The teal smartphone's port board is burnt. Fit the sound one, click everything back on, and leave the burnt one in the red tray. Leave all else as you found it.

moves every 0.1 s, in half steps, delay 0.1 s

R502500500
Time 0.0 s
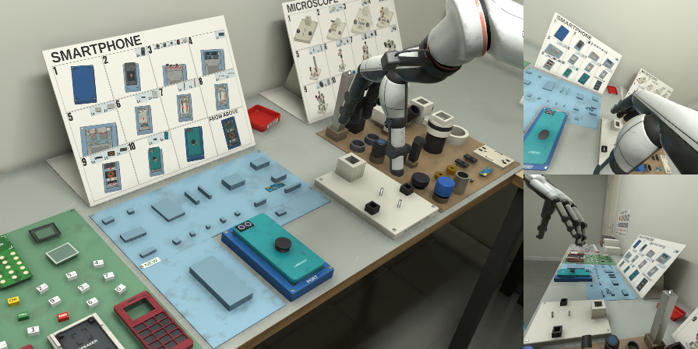C535 R560628467500600501463499593136t521485675i530648677m506649678r482650673l460647646e633569350

B503497500
B510488500
B519476500
B528466499
R502500504 B534459499
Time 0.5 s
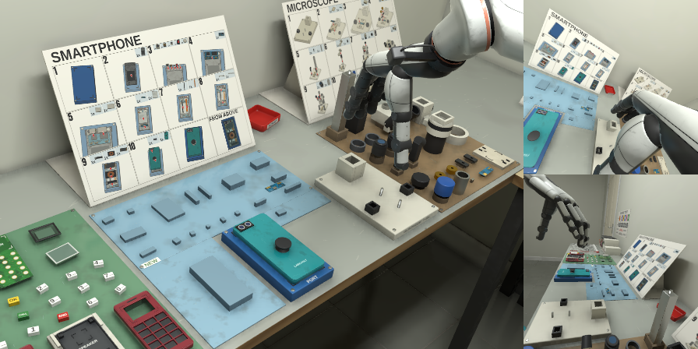C535 R564628475500600501463499593136t521484675i530648677m506649678r482650673l460647646e636569356

B537456499
B536456500
B534459500
B528466499
B519477499
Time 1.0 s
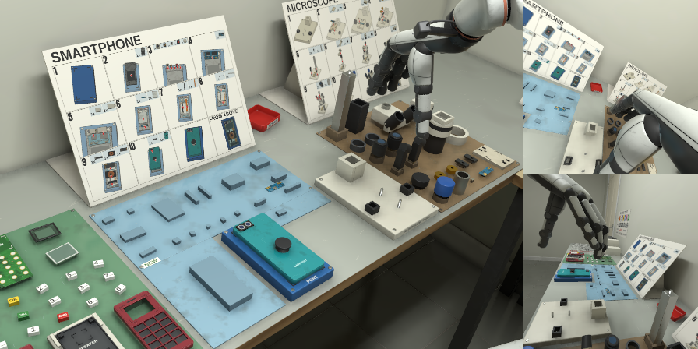C535 R579628501500600501463499593136t521484675i530648677m506649678r482650673l460647646e650569382

B509489500
hold
hold
hold
hold
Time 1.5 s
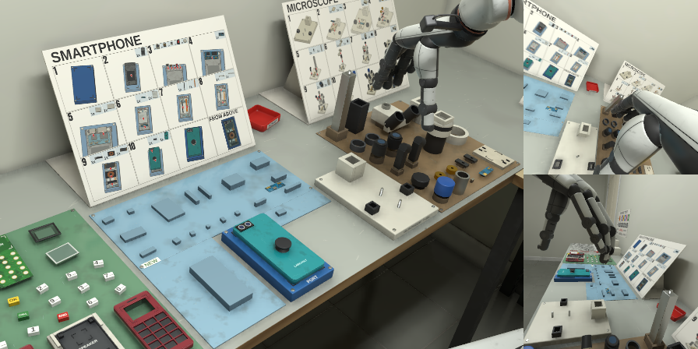C535 R581628506500600501463499593136t521484675i530648677m506649678r482650673l460647646e654569389

hold
Ri499500500m500496500
Ri497500500m500472496r500482502l500495503
Ri494500500m501433475r500445491l503462510
Ri493500499m502423441r502414454l509421491
Rm503448437r504430429l510417449
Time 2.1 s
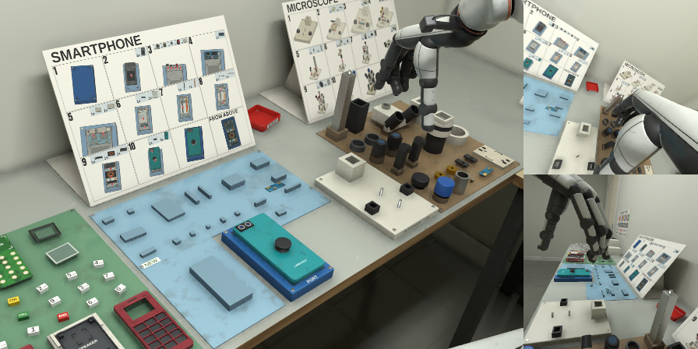C535 R581628506500600501463499593116t521484675i525648677m506596663r482608669l462621655e654569389

Rm502481457r502470439l505452434
Rm501497484r501495471l501491455
Rm500499495r501500493l500503482
Rt500501500i500501500m500500498r501500494l501501493
R498500496500496500500t500506501i500495500
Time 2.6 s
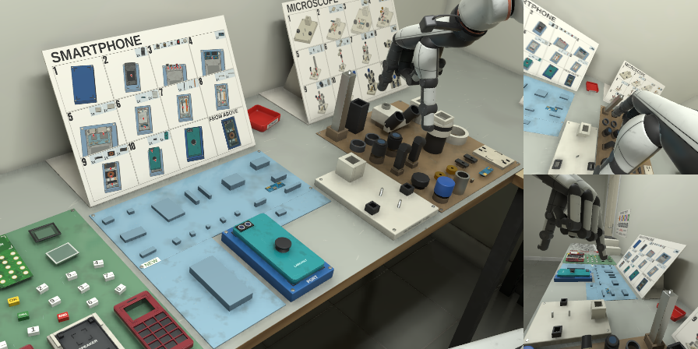C535 R581628506500600501463499593097t521484675i522643678m509562606r486557599l469556588e654569389

R493498491500488500500t500511501i500490500
R486502483500480502500t500515501i500488500
R480508478500474502500t500513501i500489500
R475514472500472500500t499512500i499488500
R473516469498472500500t499512500i499488500
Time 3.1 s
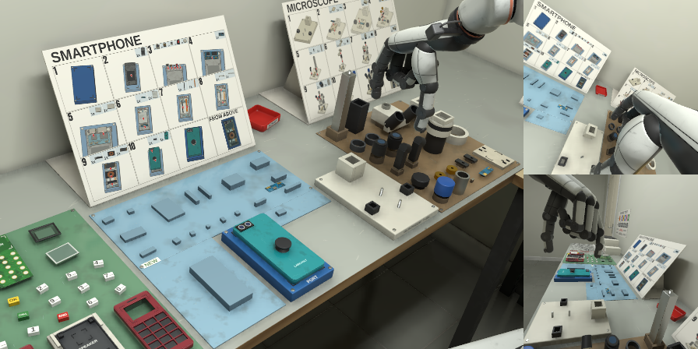C535 R577630502500600501448499586072t522502677i522628678m509562606r486557594l470555585e654569388

R470518467498472502500t500510500i500489500
R470518467498470502500t500510500i500489495
R470518467500470502500t500509499i500488488
R470520467498472502500t500509495i501488480
R473520469498472502500t500509490i502489484
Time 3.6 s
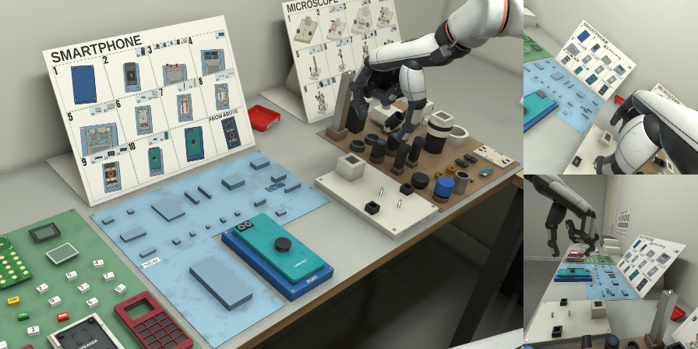C535 R569635493500600501427499568044t521518676i521607669m509562606r486557594l470555585e655569388

R473520469498470504500t501510483i502492491
R470522467498470504500t501505490i501497498
R470522467498472502500t501505489i500497499
R471522469498472502500t501504494i500498500
R473522469498470502500
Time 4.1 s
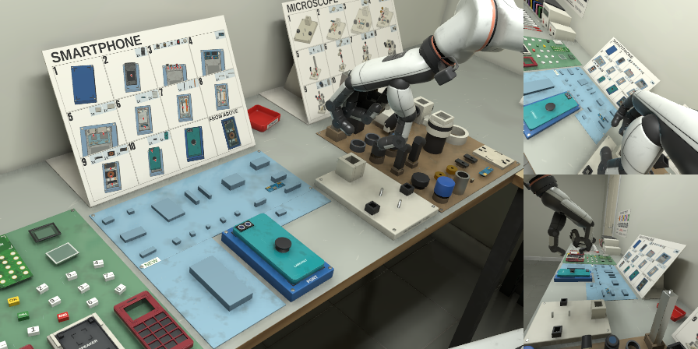C535 R561641485499600501411499546027t523531658i524597656m509562606r486557594l470555585e655569390

R473522469498470502500t501503498
R471520469498472502500t501503499
R471522469498472502500
R473522469498472502500t500503500
R472522467498472500500
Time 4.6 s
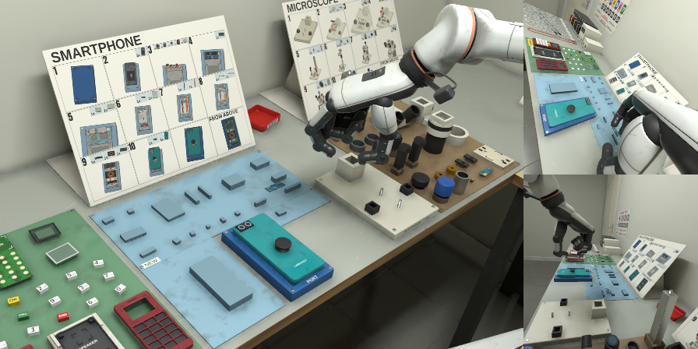C535 R552647476499600501402499520022t524535655i524596657m509562606r486557594l470555585e652568395

R473522469498470500500
R473522471498470502500
R473522471498472502500
R473520469498472502500
R471522469498472502500
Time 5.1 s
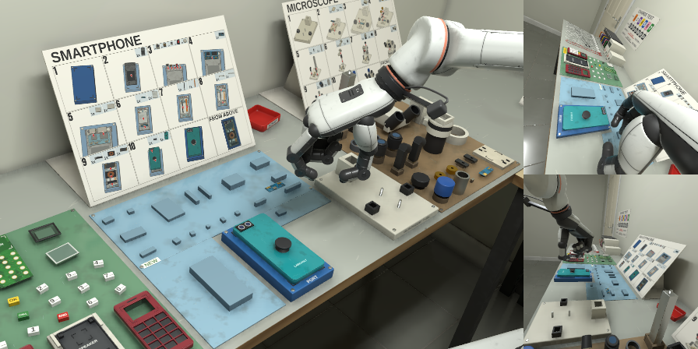C535 R544653468499600500400499492020t524537655i524596657m509562606r486557594l470555585e647567401

R473522469498472502500
R473524469498470502500
R473522469498470502500
R473524471500472500500
R475524470498472500500
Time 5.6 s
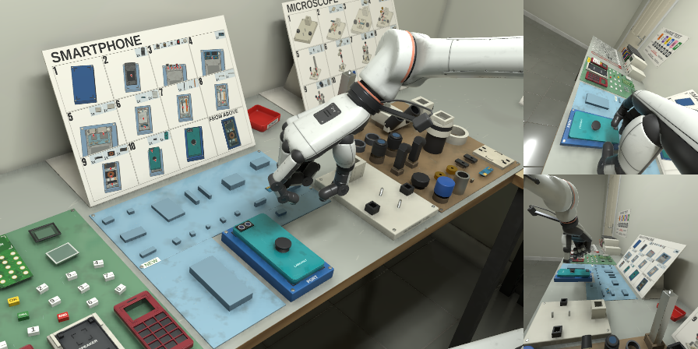C535 R536660459499600500406499465020t524537655i524596657m509562606r486557594l470555585e640568408

R475524470498472502500
R477522472498472502500
R479520476498472502500
R484518484498476500500
R491514491500482500500
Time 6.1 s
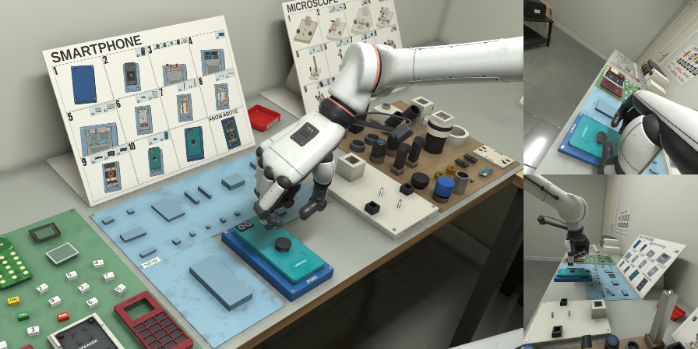C535 R529667452499600499419498441020t524537655i524596657m509562606r486557594l470555585e631569415

R497506494500490502500
R500500498
R502498500498500500500
hold
hold
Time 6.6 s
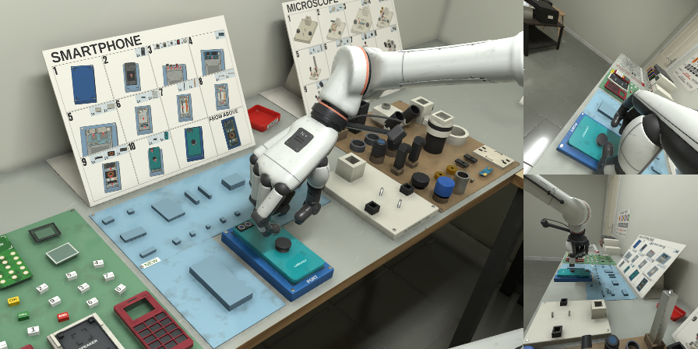C535 R528668451499600499423498436020t524537655i524596657m509562606r486557594l470555585e628570417

hold
hold
hold
R504498498
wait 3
R498530500
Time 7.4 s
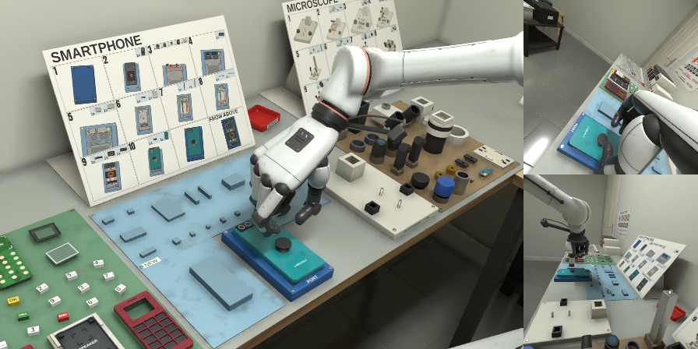C535 R528668451499600499423498436020t524537655i524596657m509562606r486557594l470555585e628570417

R496558498
R498554500
R500524500
R502508500
R502504500
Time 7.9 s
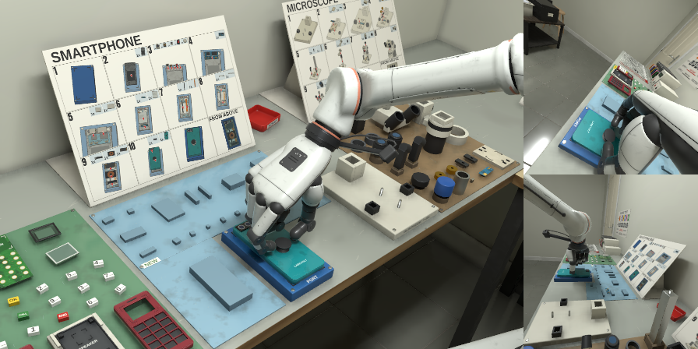C535 R527678451499600498423498436020t524537655i524596657m509562606r486557594l470555585e624571420

hold
hold
Rt500502500i500497500
Rt501507500i501491500
Rt501511500i502488500
Rt500510500i501488500
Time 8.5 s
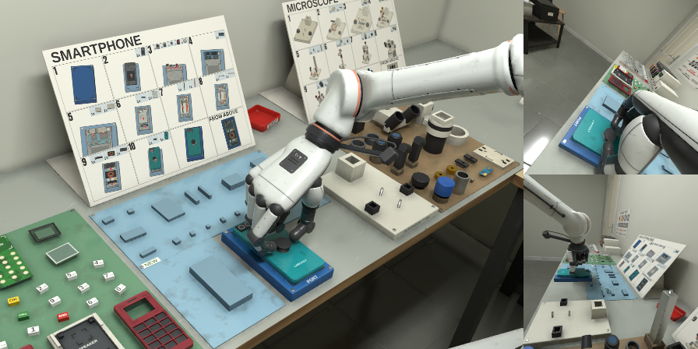C535 R527678451499600499423498436016t524539655i524593657m509562605r486557594l470555585e624571420

Rt500498499i500498499
Rt500502496i501494495m500500497r500500496l500500497
Rt501508495i502490493m500499495l501500496
Rt501511495i502488494r500500496l501501496
Rt501513496i502487495m500500495r500500496l501501496
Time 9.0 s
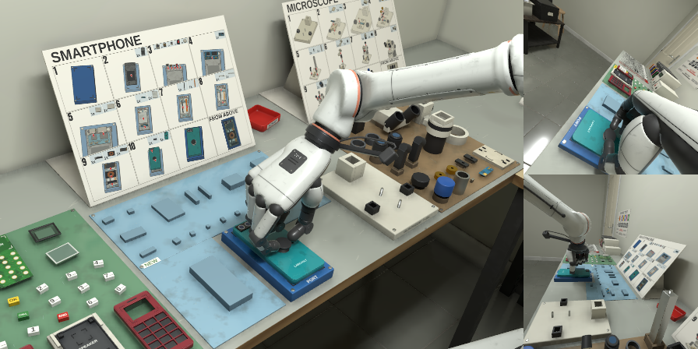C535 R527679451499600499423498436010t524543653i525587656m509562603r486557591l470556582e624571420

R504496500m500500495r499500496
R504496500502498500500t501509498i501490497r499500496l500501497
R504496500t501505499i501493498m500500496r500501496l500501497
R502496500500500500500t501501499i501496498m500501497r500501497
R504494500t501501499i501497498m500501500r500502499l501500500
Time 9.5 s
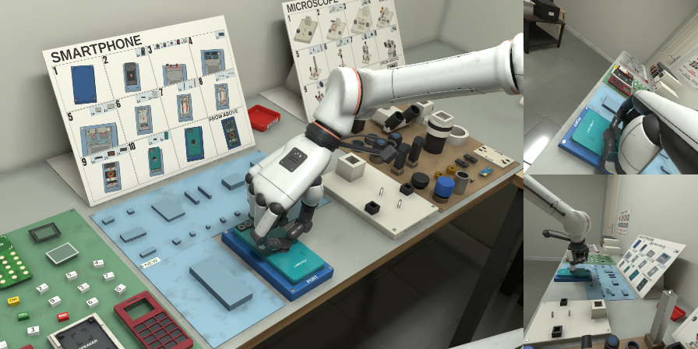C535 R527678451499600499424499436007t524545654i525586657m509561596r486557585l470557577e624571419

R504492500m500501503r499501502l500499502
R504490500
R504488500
R504486500m500500502r500500502l501500502
R502492500i500497499
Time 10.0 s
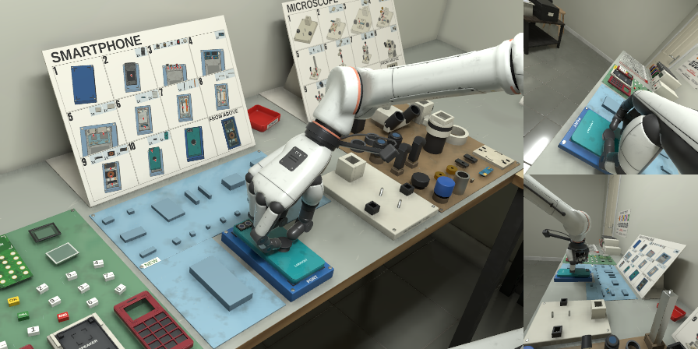C535 R527677451499600499423498436008t524544654i526585656m509562597r485559586l469557578e625571419

R500494500
Rm500500501
R502494500
R502494500
R502492500
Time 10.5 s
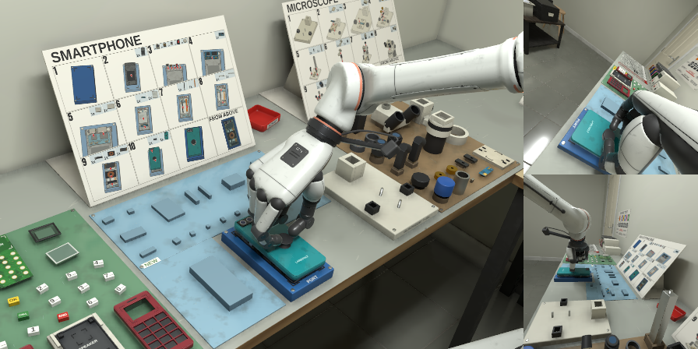C535 R527675451499600499423499436008t525544654i525585656m509562599r486559588l470557580e625571419

R502492498
R502490498
R502488500
R502486500
R502486500
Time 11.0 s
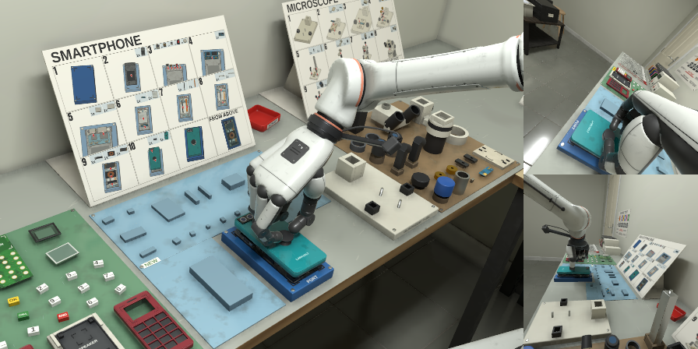C535 R527673451499600499423498436008t525544654i525585656m509562599r486559588l470557580e626571418

R502490500
hold
hold
R491488491
R480480480
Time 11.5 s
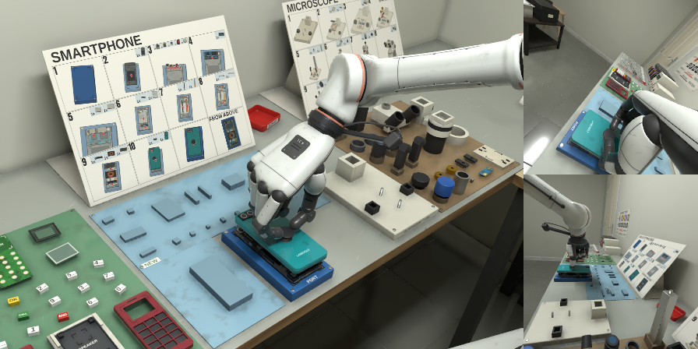C535 R527671451499600499423498436008t525544654i525585656m509562599r486559588l470557580e626570418

R460486466500498498500
R445502452
R431518441
R431528441m500500499r500500499
R440534448500500502500l501500499
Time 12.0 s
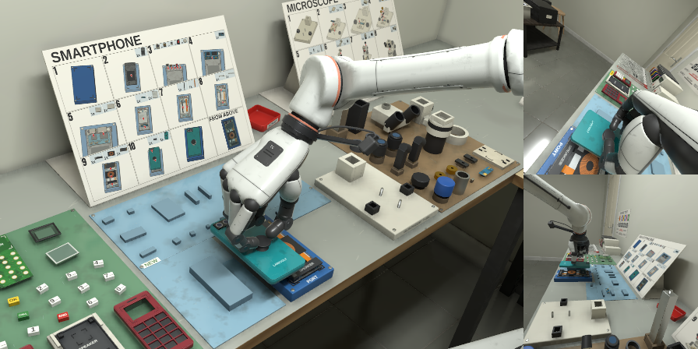C535 R514671441501600499424500435008t525544654i525585656m509562599r486559588l470557580e620572418

R451536457500498502500
R471532473
R486528485
R498518496
R500512500
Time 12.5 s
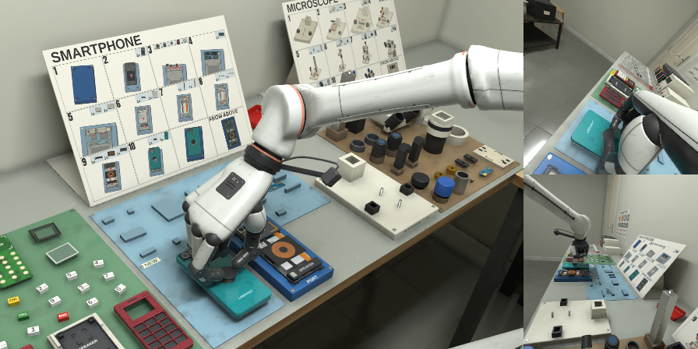C535 R503680431502600499425501434008t525544654i525585656m509562598r486559587l470557579e611575419

hold
hold
hold
Rt500501500i500499500
Rt500499500i500499500
Ri500501500
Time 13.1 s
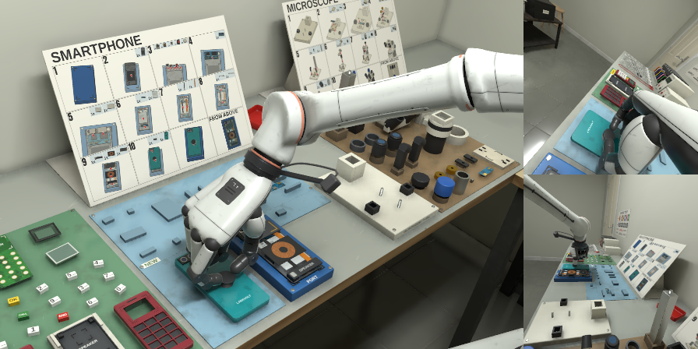C535 R503682431500600499425500434008t525544654i525585656m509562598r486559587l470557579e610576419

Rt500498500i500502500
Rt500497500i499503500
Rt500497500i499504500
Rt500492500i499510500m500500503r500499502l500499502
Rt500494500i499510500r500500503
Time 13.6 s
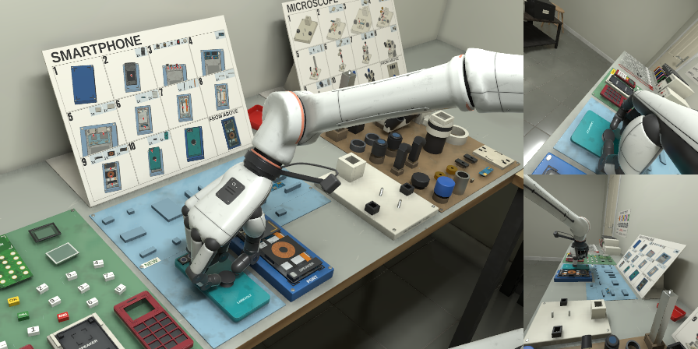C535 R503682431500600499425500434014t524540654i525589656m509562598r486558587l470557579e610576419

Rt499496500m500500506r500500503l501499503
Rr500500503l501500502
Rm500500504r500500503l500500503
hold
R502496500r500499502l500500502
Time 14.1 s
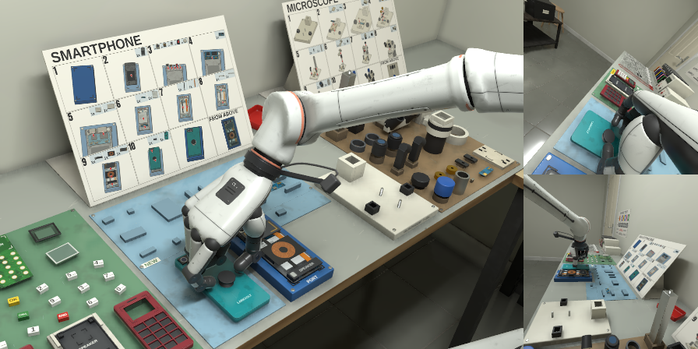C535 R503682431500600499425500434024t523535654i524598656m509562605r486558592l469555583e610576419

R502490498500502500500
R502482498
R502474500
R509470505t499495504i499505504
R520472514t498492510i498507509
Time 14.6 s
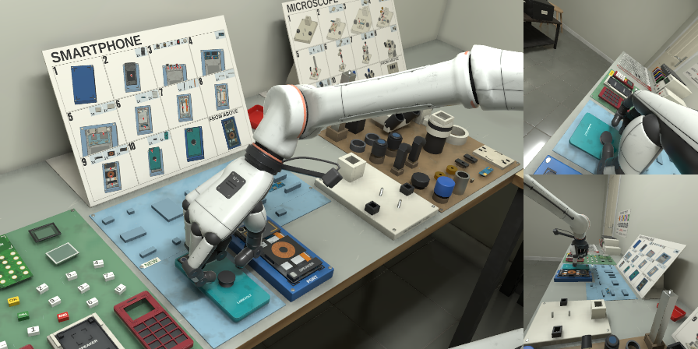C535 R503678431500600499424500435024t523535654i524598656m509562605r486557594l469555585e612575418

R535480526502498500500i498508509
R552486539t498497506i499504505
R563492546t499499502
R568496551500498500500t499500500
R566502549t500499500
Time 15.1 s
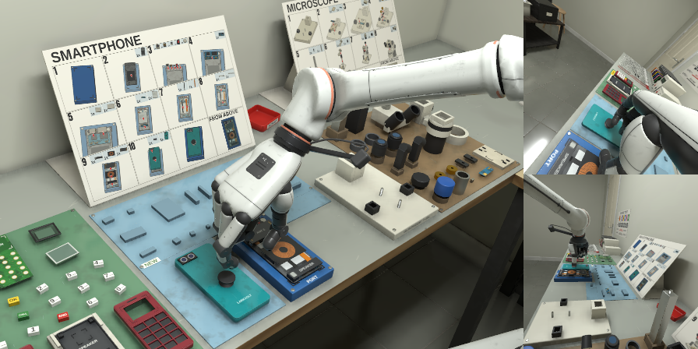C535 R515674440499600500425499434036t521527665i522607666m509562605r486557594l469555585e619572418

R559504544500498498500
R548508535
R531512523
R517512512
R509504505502498498500
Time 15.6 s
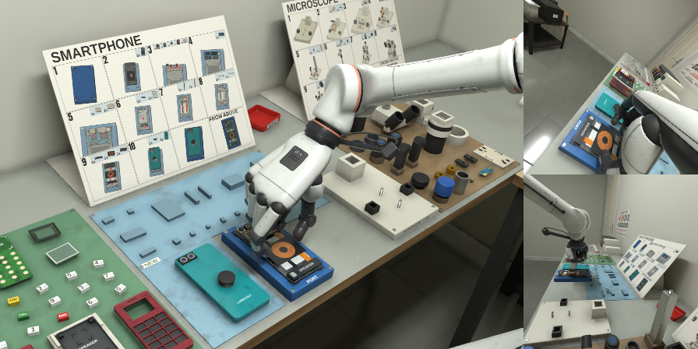C535 R527676450499600500425499433037t521526665i522607666m509562605r486557594l469555585e625571419

hold
hold
hold
R502502500
R502504500
